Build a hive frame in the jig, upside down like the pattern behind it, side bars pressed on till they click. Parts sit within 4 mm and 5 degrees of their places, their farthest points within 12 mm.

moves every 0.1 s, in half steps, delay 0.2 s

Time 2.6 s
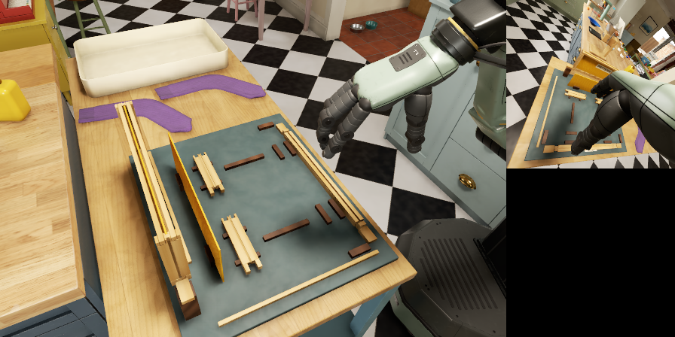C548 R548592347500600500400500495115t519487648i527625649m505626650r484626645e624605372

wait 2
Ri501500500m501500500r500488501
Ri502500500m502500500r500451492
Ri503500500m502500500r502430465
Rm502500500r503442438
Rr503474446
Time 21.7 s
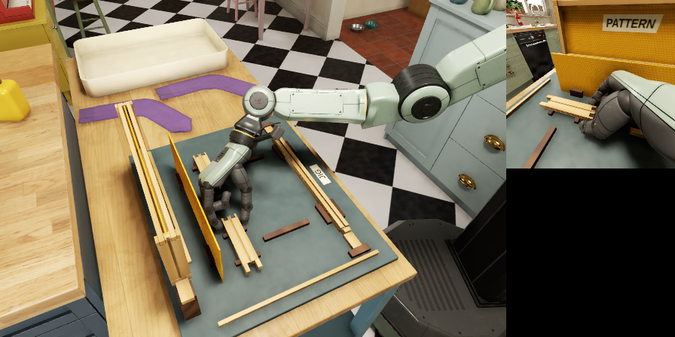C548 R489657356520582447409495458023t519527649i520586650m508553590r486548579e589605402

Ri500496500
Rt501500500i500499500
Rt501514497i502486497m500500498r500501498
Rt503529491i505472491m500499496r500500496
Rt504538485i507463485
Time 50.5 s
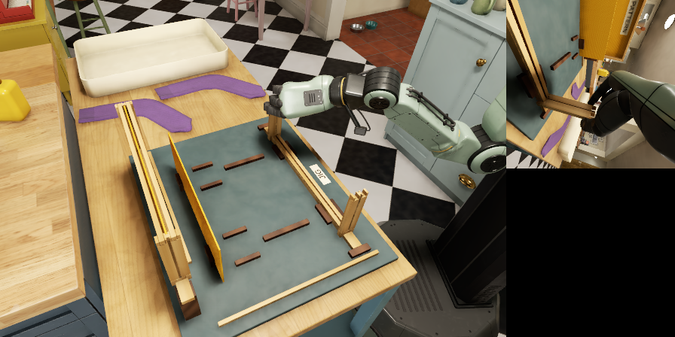C548 R517630428459547578410495456020t520530648i522584650m508554576r487545571e641643399

Rt500497500i499502500m500500507r500502505
Rm500500505r500502504
R500496500m500500504
R500484500
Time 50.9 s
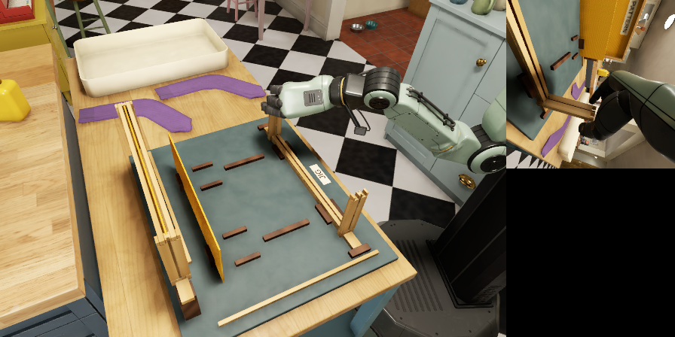C548 R517630428459547578410495456032t520521648i520592650m508552586r487547577e641643399

R498468500r500500501
R496454500494500497500
R494452501487500493500
R490466501479500488500
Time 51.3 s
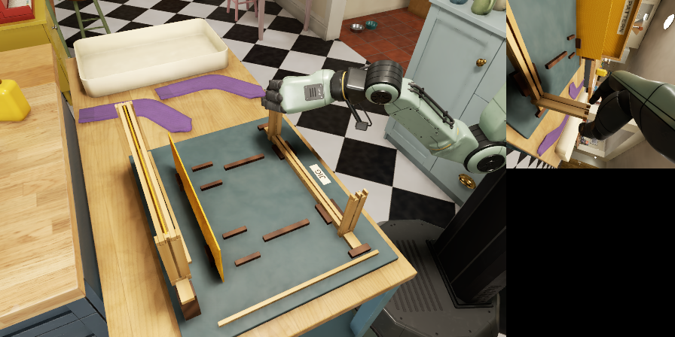C548 R517626428459548578410495456032t520521648i520591650m508552589r486548580e639642399

R488486501472500485500
R488492499470500483500
R488494499470500483500
R488494501468500483500
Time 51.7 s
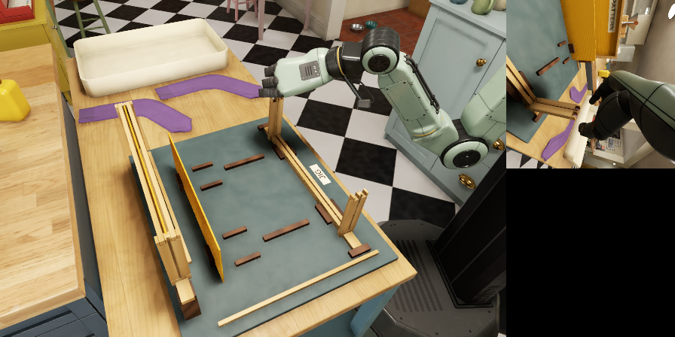C548 R515620428464564568410496457032t520521648i520591650m508552589r486548580e625640401

R486496502468500483500
R486494502470500483500
R486494502470500483500
R488496501468500483500
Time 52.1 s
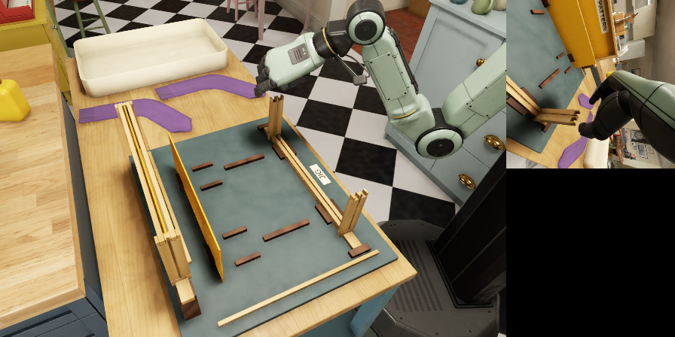C548 R512620427473582551410497457032t520521648i520591650m508552589r486548580e611636405

R488496501468500483500
R486498502470500483500
R486500502470500485500
R488504503470500485500
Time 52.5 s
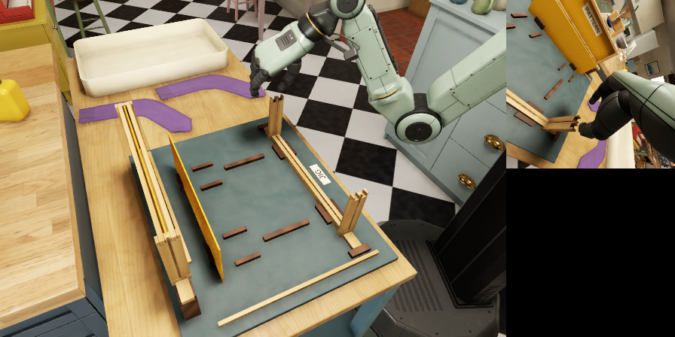C548 R510620426483593532409498458032t520521648i520591650m508552589r486548580e600630412

R490506503474500487500
R490506501479500488500
R492506501481500492500
R494504501487500493500
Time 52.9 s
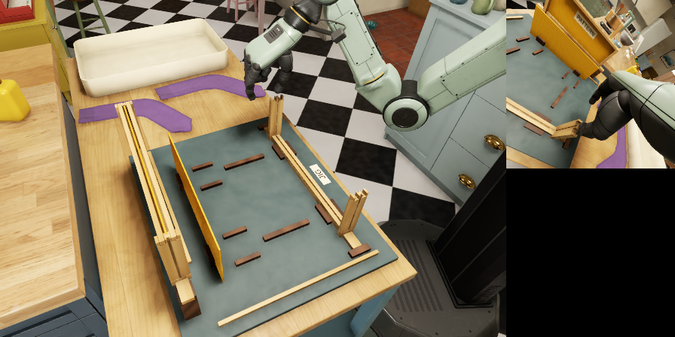C548 R508621426496599509409500458032t520521648i520591650m508552589r486548580e593625418

R496504500491500495500
hold
hold
hold
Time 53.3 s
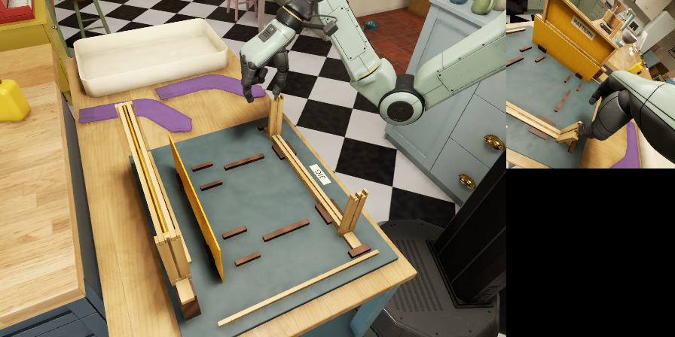C548 R507622426501600500409501458032t520521648i520591650m508552589r486548580e591623421

R502502498
R502504498
R502506498
R502508500
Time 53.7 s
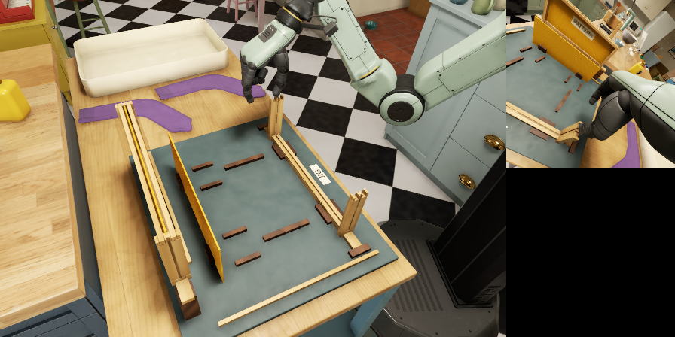C548 R507622425500600500409500458032t520521648i520591650m508552589r486548580e591623421

R500510500
R500512500
R500516500
R500520500
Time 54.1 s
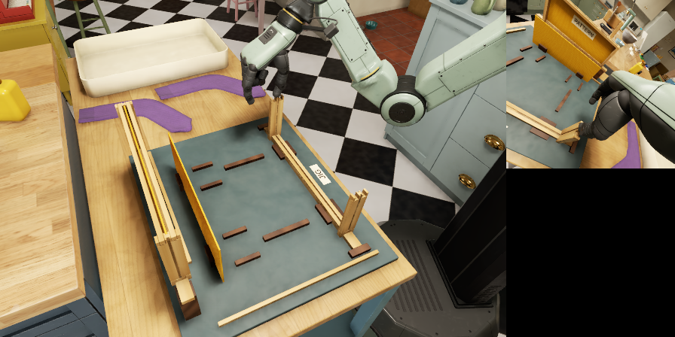C548 R507623425500600500409500458031t520521648i520591650m508552589r486548580e592623421

R500522500t499500501
R498526500
hold
hold
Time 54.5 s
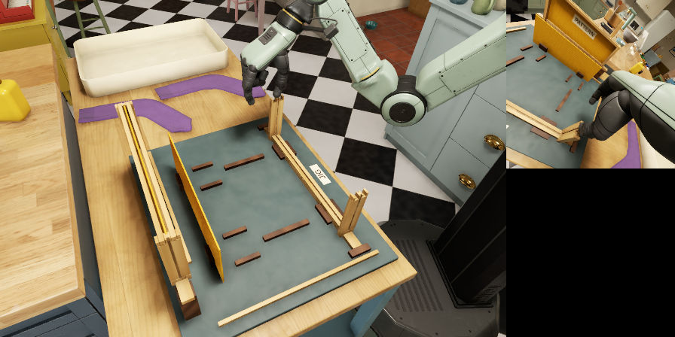C548 R507623425501600501409501458031t519522648i520591650m508552589r486548580e592623420

R500510502t501500501
R500496502
R498482502496500504500
R500470502
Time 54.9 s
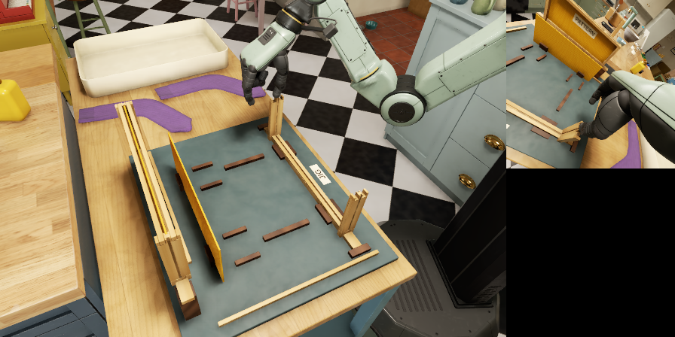C548 R507623425502600501409502458031t519522649i520591650m508552589r486548580e591623420

R502476500t500500499
hold
hold
hold
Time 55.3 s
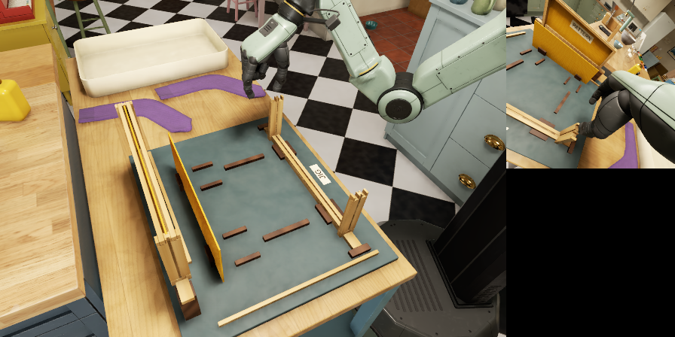C548 R507619425500600500409500458031t519522649i520591650m508552589r486548580e590622421

hold
Rt500496501i500504501m499500505
Rt500486502i503515502m499503524
Rt500475501i504525501m498528549
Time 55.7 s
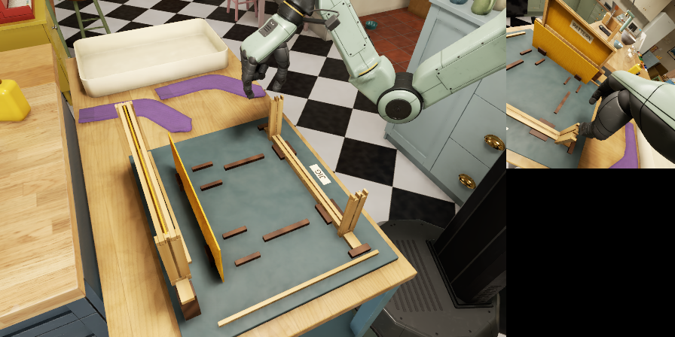C548 R507619425500600500409500458031t519522649i520592650m508552590r486548580e590622421

R500500500t500472498i508523499m500565551
Rt500480497i508517497m501561531
Rm502541509
Rm501518500
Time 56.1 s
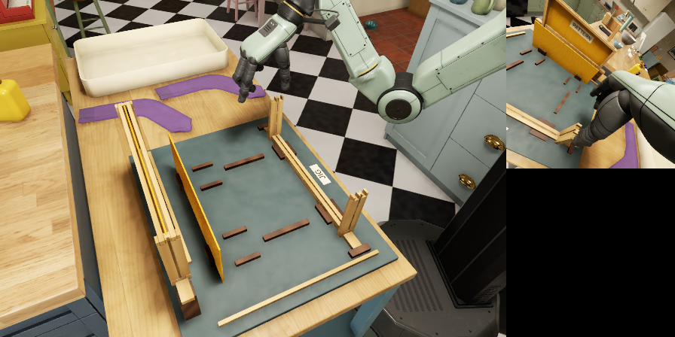C548 R507619425500600500409500458095t519493649i526619651m506597648r486548580e590622421

hold
hold
R500492500e500492500
R500480500e500480500
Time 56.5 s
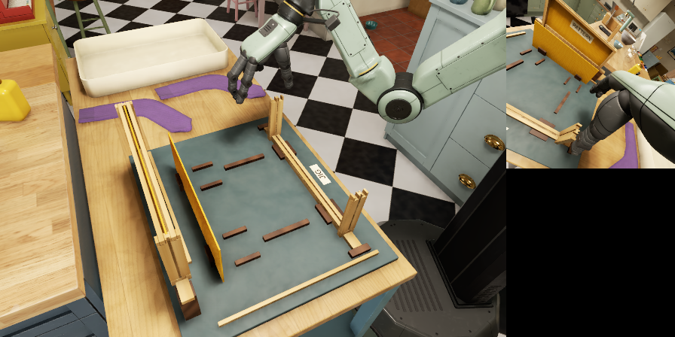C548 R507619425500600500409500458115t519487648i530624650m508625650r486548580e590622421

R500468500e500468500
R500458500e498460500
R500448500e494454501
R500452500e496456500
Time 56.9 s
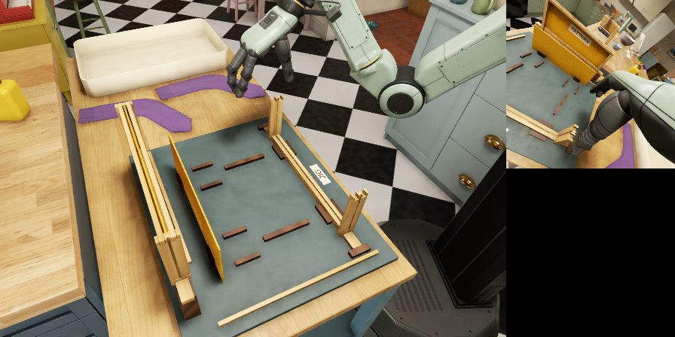C548 R507613425500600500409500458115t519487648i530624650m508625650r486548580e590618422

R500460500e500460500
R500462500e502462500
R500462500e500460500
R500460500e500460500
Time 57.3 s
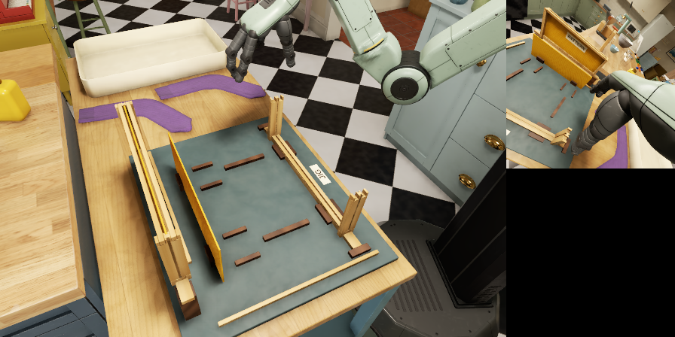C548 R507603425500600500409500458115t519487648i530624650m508625650r486548580e589608422

R500458500e500460500
R500460500e500460500
R500460500e500460500
R500460500e502460498
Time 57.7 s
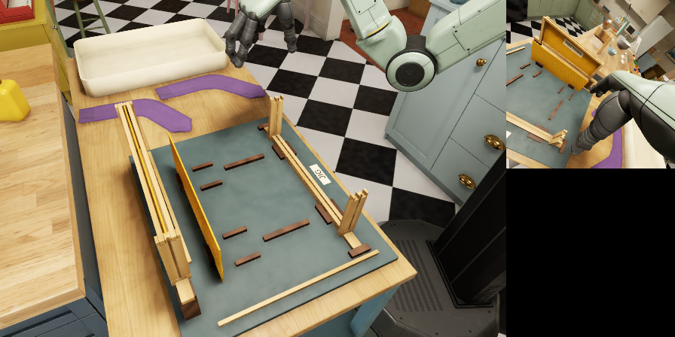C548 R507594425500600500409500458115t519487648i530624650m508625650r486548580e589599422

R500462500e502460498
R502470500e506464497
R502480498e506474497
hold
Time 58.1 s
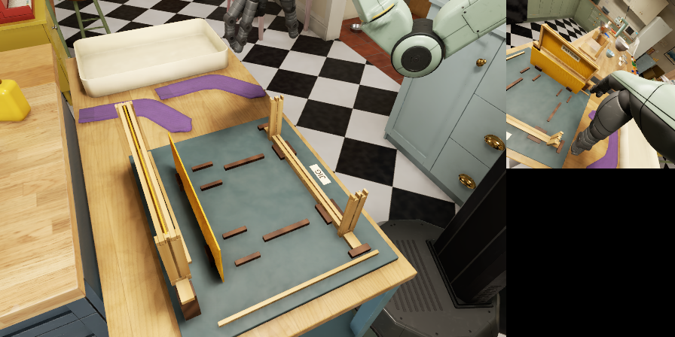C548 R507585425500600500409500458115t519487648i530624650m508625650r486548580e589590422

R500500500
hold
hold
hold
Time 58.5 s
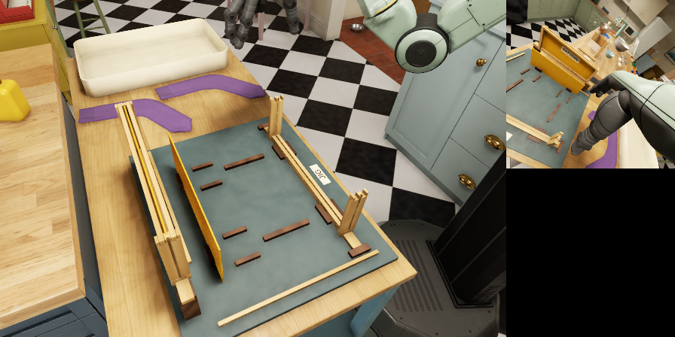C548 R507584425500600500409500458115t519487648i530624650m508625650r486548580e590587421

R495504490t500502500i501498500m500497500
R490512479t500505501i501494500m500493500
R485518470t500508501i500492500m500490500
R480522462500500502500t500510501i500491499m500490500
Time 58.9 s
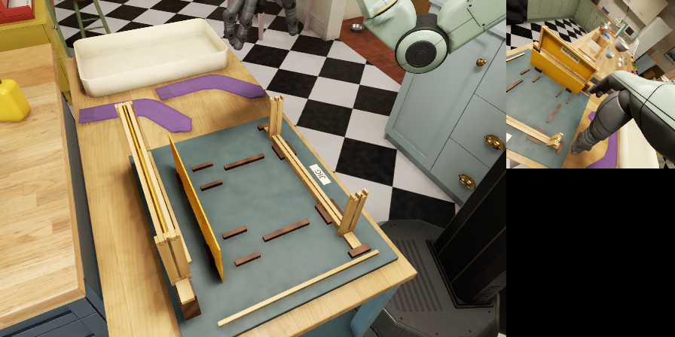C548 R507585424500600500409500458114t519489648i531621651m508624649r486548580e590587421

R477526454498500504500t500511500i500491499m500490500
R474532449t500511500i500491500m500490501
R472534445498500504500t500510500i500491500m501489500
R472534443498500504500t500510500i500490500m501489500
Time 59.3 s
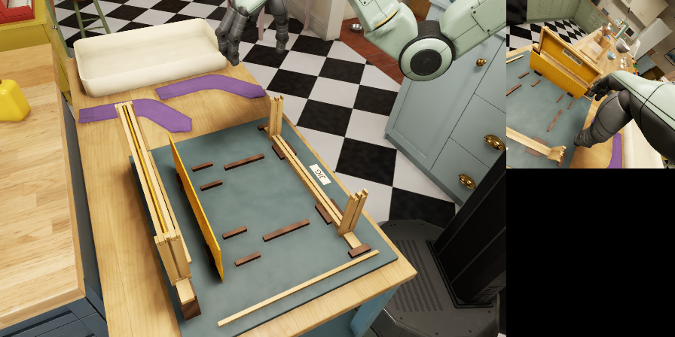C548 R502590415499600499409498458089t519502649i531609650m508610649r486548580e591589416

R471536441498500504500t500511500i500489500m500489500
R469536441498500504500t500510500i500489500m500489500
R469534441498500504500t500510500i500489500m500489500
R470534443498500504500t500509500i500489500m500489500
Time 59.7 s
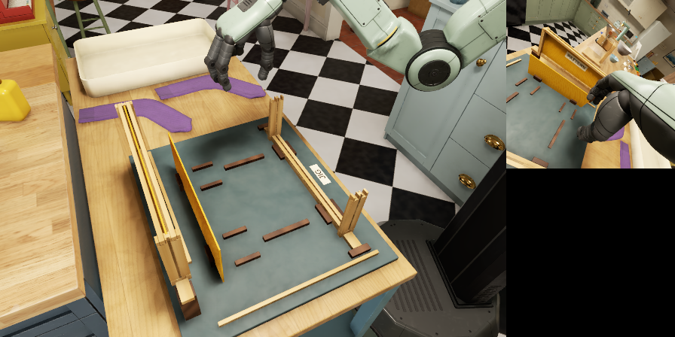C548 R495598402497600498410496458062t519515649i531596650m508596650r486548580e592591410

R470534443498500504500t500509500i500489500m500489500
R469534441498500504500t500510500i500489500m500489500
R469534441498502504500t500510500i500495500m500495500
R470534443498500504500t500510500i500495500m500495500
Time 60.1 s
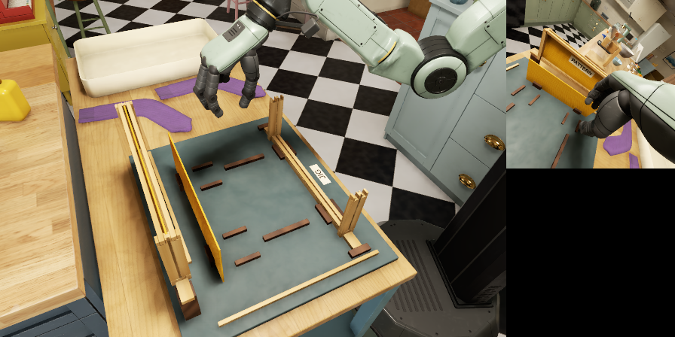C548 R488606389495600497410494457037t519526649i531582650m508582650r486548580e592591404

R470532443498500504500t501508498i499495499m500495499r500500499
R468532443t500500499i500499500m500499500r500501500
R470532447498500504500t500501500i500499500m500499500r500501500
R471528453t500509498i500496499m500495498r500500499
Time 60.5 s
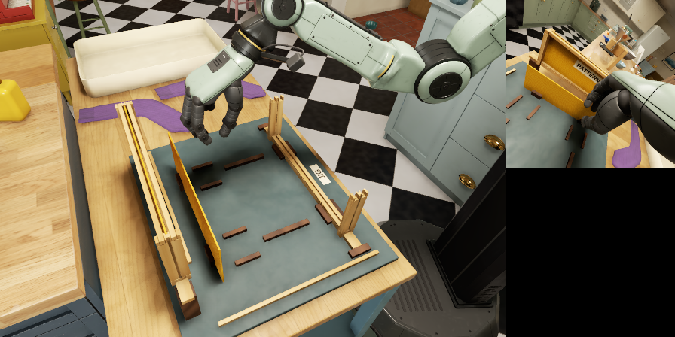C548 R481614376493600497410492458018t520538648i530574650m508575649r486548579e591590399

R473524459t500498501i500499500m500499500r500499500
R476520464498500502500t500499501
R479516470m500503501r500500501
R481512476
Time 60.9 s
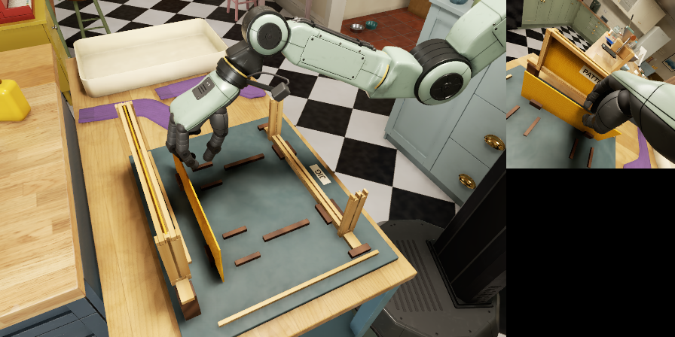C548 R475620366492600496410491458015t520539648i530573649m508573649r486548579e588588394

R486510483i500501500
R489506489
R493502495
hold
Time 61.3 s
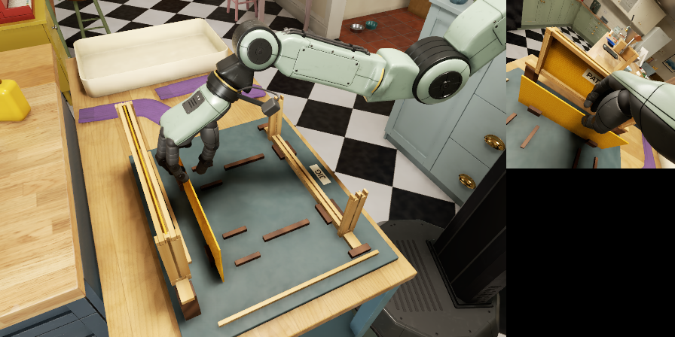C548 R471623361491600496410491458018t520538649i530574650m508575650r486548580e585586392

hold
R500498500
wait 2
R498516500
R496530500
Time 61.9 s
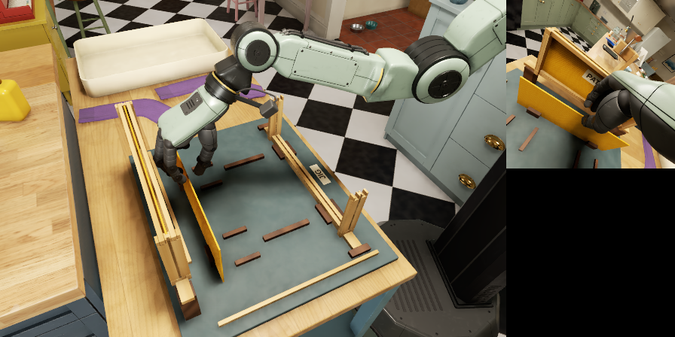C548 R470623361491600496410490458018t520538649i530575650m508575650r486548580e584585391

R498538500
R498538498498500502500
R500532498
R500522500
